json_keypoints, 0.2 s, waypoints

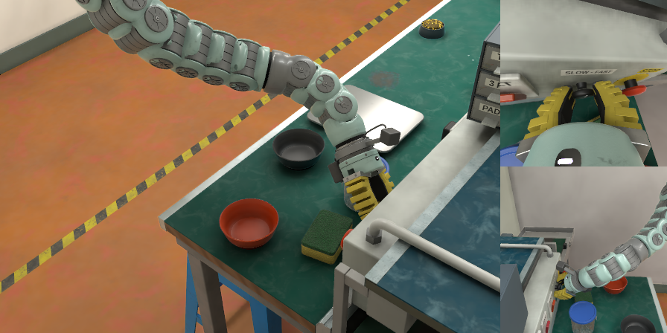R 516 397 850, 76 18 -63, 50 -78 38, 28. Camera 1172 78 1586, -74 12 -66, 21 98 -7
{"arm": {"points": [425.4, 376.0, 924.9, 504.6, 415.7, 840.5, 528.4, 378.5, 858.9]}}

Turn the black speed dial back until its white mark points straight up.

{"arm": {"points": [427.2, 373.1, 922.1, 497.2, 425.9, 829.1, 540.1, 357.9, 864.2]}}
